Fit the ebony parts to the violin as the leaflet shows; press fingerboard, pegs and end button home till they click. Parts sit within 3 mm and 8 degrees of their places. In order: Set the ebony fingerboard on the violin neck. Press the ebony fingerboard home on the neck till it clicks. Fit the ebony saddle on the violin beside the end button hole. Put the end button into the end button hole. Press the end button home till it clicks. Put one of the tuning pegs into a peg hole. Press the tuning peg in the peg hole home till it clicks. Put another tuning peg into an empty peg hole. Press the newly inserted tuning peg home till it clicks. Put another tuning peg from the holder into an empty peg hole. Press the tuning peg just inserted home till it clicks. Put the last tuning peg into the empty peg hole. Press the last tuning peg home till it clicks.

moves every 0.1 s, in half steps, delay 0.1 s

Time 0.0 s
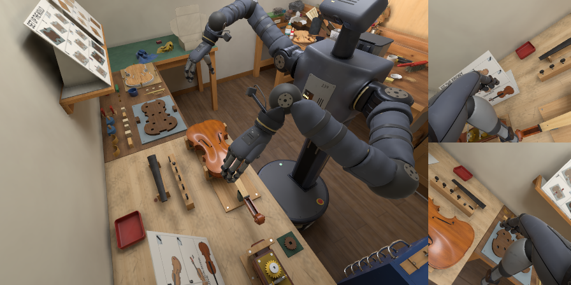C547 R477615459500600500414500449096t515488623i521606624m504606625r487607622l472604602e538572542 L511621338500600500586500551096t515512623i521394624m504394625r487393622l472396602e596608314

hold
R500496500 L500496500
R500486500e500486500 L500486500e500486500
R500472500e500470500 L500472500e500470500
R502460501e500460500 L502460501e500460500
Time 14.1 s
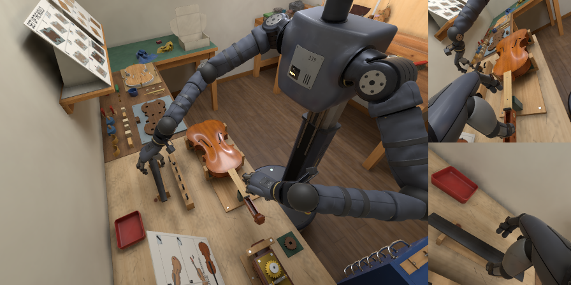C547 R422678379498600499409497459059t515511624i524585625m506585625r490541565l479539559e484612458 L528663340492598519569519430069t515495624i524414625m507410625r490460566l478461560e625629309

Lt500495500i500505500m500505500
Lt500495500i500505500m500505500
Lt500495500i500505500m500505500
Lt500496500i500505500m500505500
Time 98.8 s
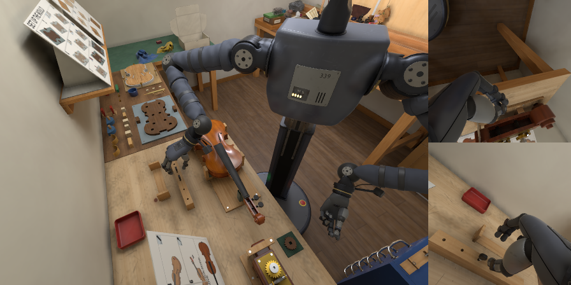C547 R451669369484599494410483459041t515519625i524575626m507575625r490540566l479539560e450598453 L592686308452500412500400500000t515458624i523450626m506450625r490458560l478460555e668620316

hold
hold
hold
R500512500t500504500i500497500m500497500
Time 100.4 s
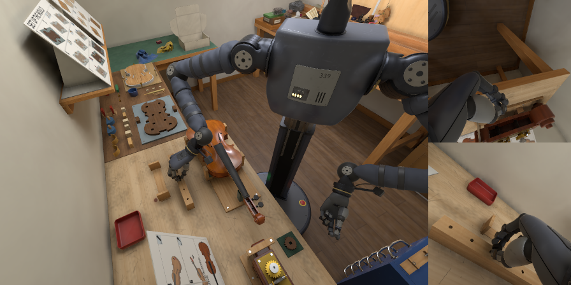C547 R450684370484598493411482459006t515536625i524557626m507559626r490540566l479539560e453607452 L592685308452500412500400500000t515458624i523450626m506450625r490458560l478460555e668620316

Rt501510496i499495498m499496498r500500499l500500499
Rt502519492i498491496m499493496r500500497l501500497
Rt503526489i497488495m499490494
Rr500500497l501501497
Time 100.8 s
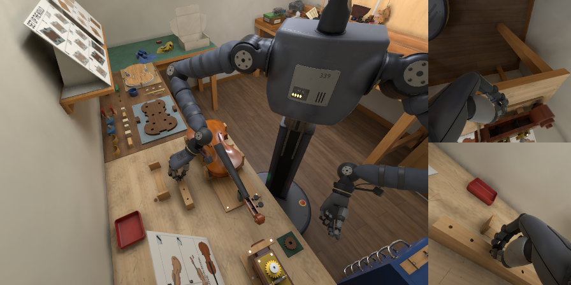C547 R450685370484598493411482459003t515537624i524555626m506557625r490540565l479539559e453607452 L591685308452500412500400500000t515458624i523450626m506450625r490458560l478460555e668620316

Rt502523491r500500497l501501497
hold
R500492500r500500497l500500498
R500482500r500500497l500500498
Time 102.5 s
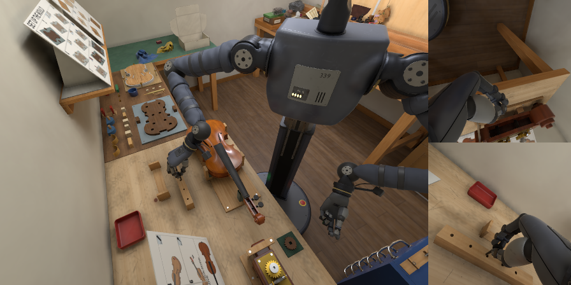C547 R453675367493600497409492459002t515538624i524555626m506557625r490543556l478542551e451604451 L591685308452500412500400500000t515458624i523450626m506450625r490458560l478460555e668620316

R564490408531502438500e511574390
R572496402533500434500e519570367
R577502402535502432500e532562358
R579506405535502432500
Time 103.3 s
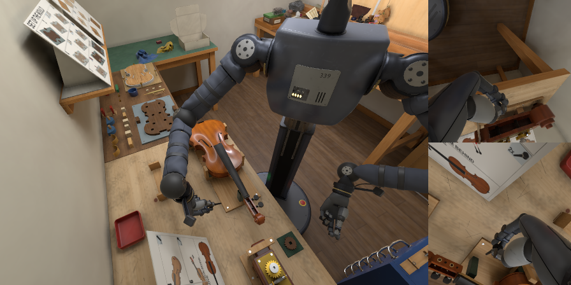C547 R487675329576554537449584482002t515538624i524555626m506557625r490543556l478542551e464629397 L591685308452500412500400500000t515458624i523450626m506450625r490458560l478460555e668620317

R583548471522504456500
R569542482516502468500
R546530491510502480500
R523520498506502491500
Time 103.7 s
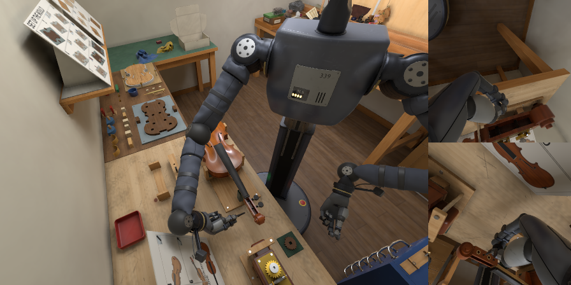C547 R506683321589517542482598498002t515538624i524555626m506557625r490543556l478542551e478632380 L592685308452500412500400500000t515458624i523450626m506450625r490458560l478460555e668620317

R508510501
hold
hold
hold
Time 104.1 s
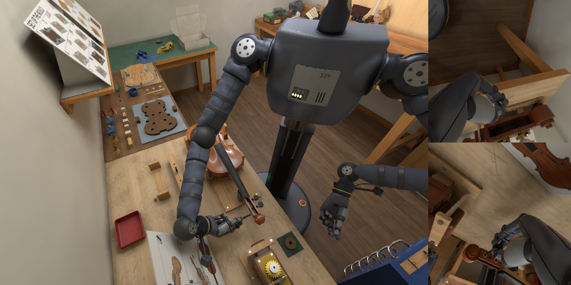C547 R510685321590512541486599501002t515538624i524555626m506557625r490543556l478542551e481633378 L592685308452500412500400500000t515458624i523450626m506450625r490458560l478460555e668620317

R501500502t503523491i497487495m500491496
R502500503499500498500
R506500505
R512500506
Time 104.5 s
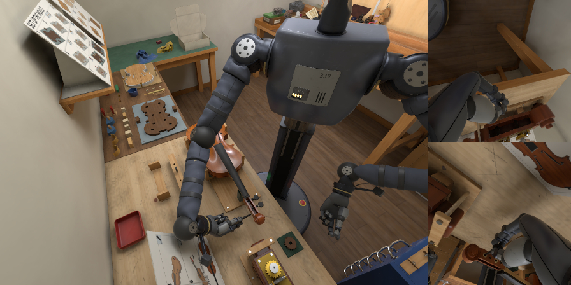C547 R510685321590512541486599500002t515538624i523555626m507557625r490543556l478542551e480633379 L592685308452500412500400500000t515458624i523450626m506450625r490458560l478460555e668620317

R513500508
R513500508
R512500506
R512500506
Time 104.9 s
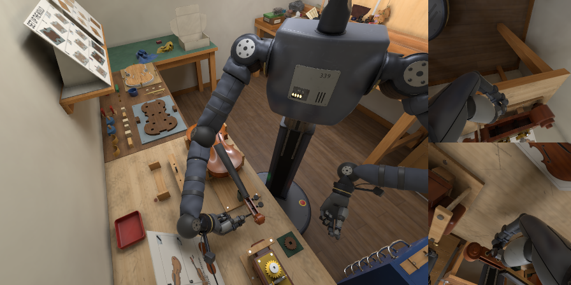C547 R513685323590512541487599500002t515539624i523555626m507557625r490543556l478542551e480635381 L592685308452500412500400500000t515458624i523450626m506450625r490458560l478460555e668620317

R513500508
R512500506
hold
R504500502500500500500
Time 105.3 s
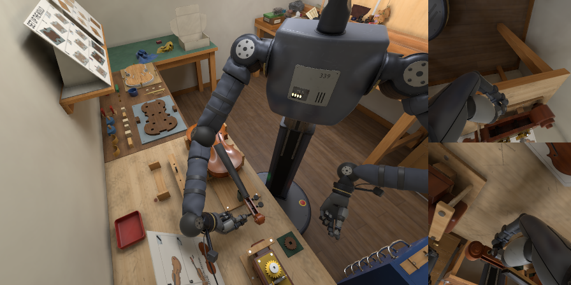C547 R515685323590512541486599500002t515539624i523555626m507557625r490543556l478542551e480636382 L591685308452500412500400500000t515458624i523450626m506450625r490458560l478460555e668620316

hold
hold
Rt501512496i499493497m499495498
R501500502t500499500i500499500m500499500
Rt500499500i500502500m500502500
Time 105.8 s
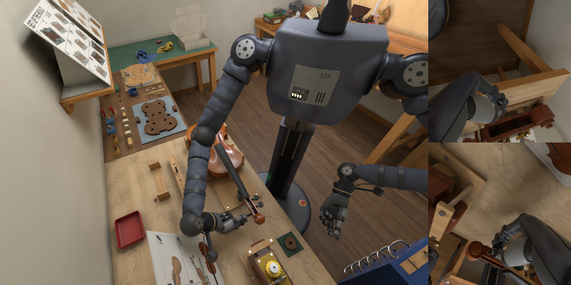C547 R515685323591512541486599500003t515538625i523555626m507557625r490543556l478542551e480636382 L591685308452500412500400500000t515458624i523450626m506450625r490458560l478460555e668620317

R500500500t500498500i499503500m500503500
R496500498t500497500i500504500m500504500
R492500496t500493500i500507500m500506500r500499502l500499501
R488502494t500494500m500503500r500496503l501497503
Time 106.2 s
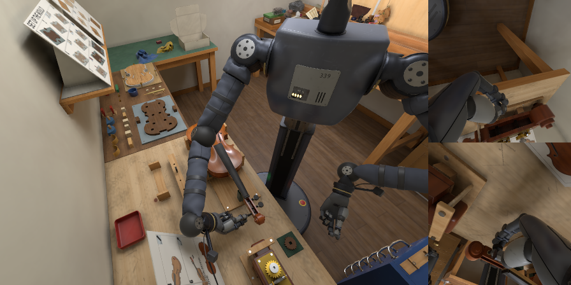C547 R514685323590512541487599500009t515535625i523558626m507560625r490543556l478542551e481635382 L592685308452500412500400500000t515458624i523450626m506450625r490458560l478460555e668620317

R485502493t500497500r500499505l501498505
R484500495498500497500i501501500r500499504
R485498493495500494500r500500507l500500502
R489498495495500494500r500499505l500500503
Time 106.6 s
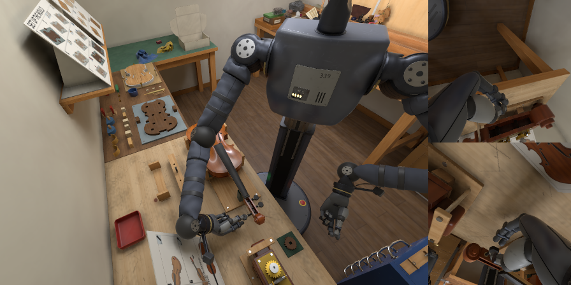C547 R511686322591512541488599500018t515530625i523564626m507563625r490541560l479539555e481634380 L592685308452500412500400500000t515458624i523450626m506450625r490458560l478460555e668620317

R493500498495500494500
R496500501r500500502l500500503
hold
hold
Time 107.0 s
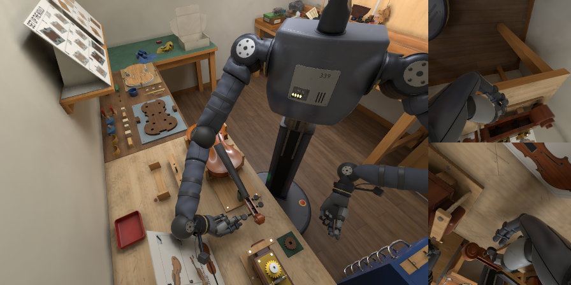C547 R510685321591509540492600496018t515530625i524564626m507563625r490540565l478539558e480633379 L592685308452500412500400500000t515458624i523450626m506450625r490458560l478460555e668620317

R500500500
Rt500506499i500494499m499496500
Ri500493499m499495500
R503500500t500506500i500493500m500495500
R504500502t500504500i500495500m500495500
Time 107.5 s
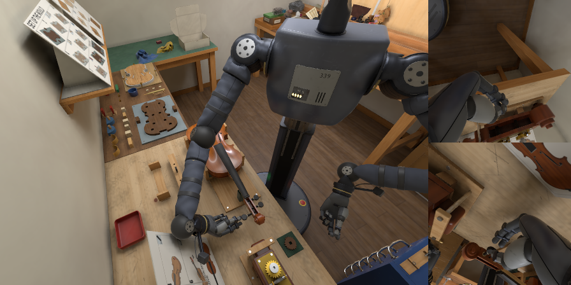C547 R509685321591509540492600496008t515535624i524558625m506559625r490540566l478539559e480633379 L592685308452500412500400500000t515458624i523450626m506450625r490458560l478460555e668620317

Rt500503500i500495500m500495500
R502500503t500505500i499494500m500495500
Rm500495500
R504500502t500504500
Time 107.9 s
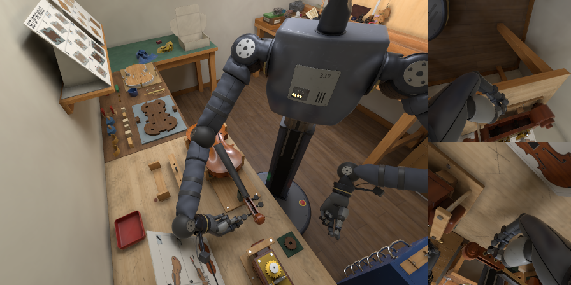C547 R510685322591509540492600496000t515540624i524553626m506553626r490540566l478539559e480634380 L592685308452500412500400500000t515458624i523450626m506450625r490458560l478460555e668620317

R504500502t500503499i500496499m500498499
R507500502t501507497i499495498m500496497r500500498l501500499
R511498505t501511495i498493497m499494496r500500497l501500497
R515498507m499494497
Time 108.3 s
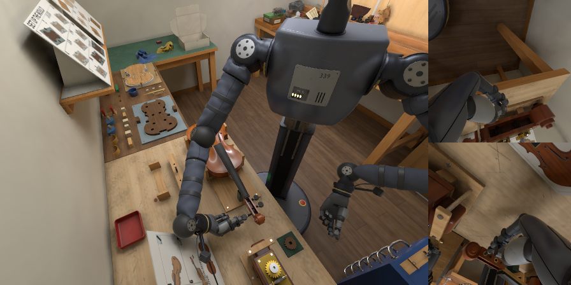C547 R511685322591509540492600496000t515541624i524550626m507553626r490540566l478539559e480634381 L591685308452500412500400500000t515458624i523450626m506450625r490458560l478460555e668620317

R519498509t502509497r500500497
R523500511i499495498r500500497l501501498
R525500511l501501498
R522500509r500500497l500501498
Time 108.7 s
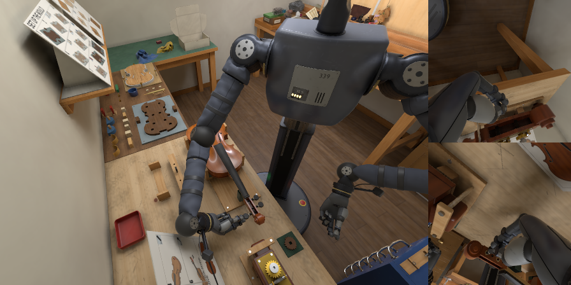C547 R513685323591509540491600496000t514543623i523549625m506552625r490540562l479540555e480636383 L591685308452500412500400500000t515458624i523450626m506450625r490458560l478460555e668620316

R523500511
Rr500500497l500500498
hold
Rr500501498l500501498
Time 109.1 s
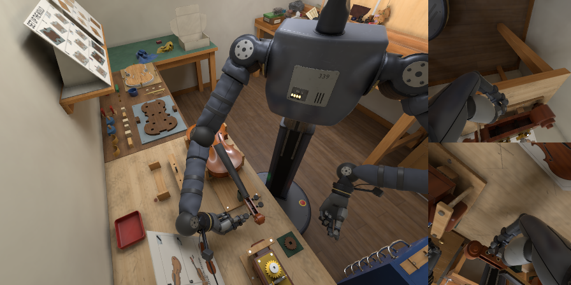C547 R513685323591509540491600496000t514543623i524549625m506552625r490540559l479540553e480636383 L591685308452501412500400500000t515458624i523450626m506450625r490458560l478460555e668620316

hold
hold
R518500507r499501499l500501499
R510500503
R496500498
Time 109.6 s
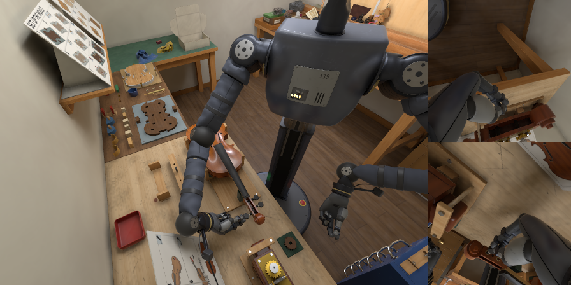C547 R513685323591509540492600496000t514543623i524549625m506553625r491541557l478541552e480636383 L591685308452501412500400500000t515458624i523450626m506450625r490458560l478460555e668620316

R483500490r500501499
R473500487
R476500491r500502499 L497500500
R485500496
